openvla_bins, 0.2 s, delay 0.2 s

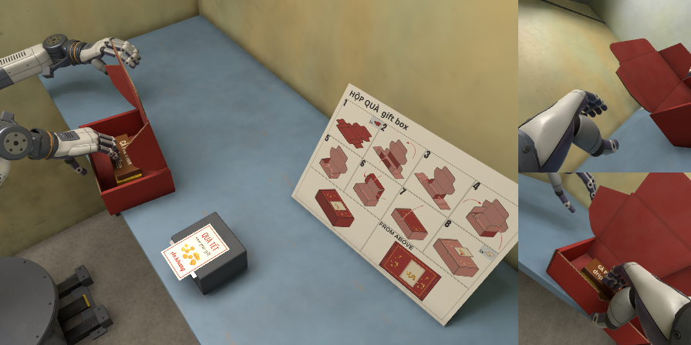R -391 -28 999, 14 55 82, 74 -61 28, 61, tips 15 9 124, 21 84 125, 4 85 125, -12 84 122, -28 87 109. L -358 -275 1134, 81 54 23, -50 43 75, 60, tips 15 -9 125, 21 -84 125, 4 -84 125, -12 -85 122, -27 -87 109. Camera 1604, -1 -65 -76

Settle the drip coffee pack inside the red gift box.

135 124 132 128 129 130 161 128 128 128 128 128 128 128 128 128 128 128 128 128 128 128 128 128 128 128 128 128 159 128 128 128 128 128 128 128 128 128 128 128 128 128 128 128
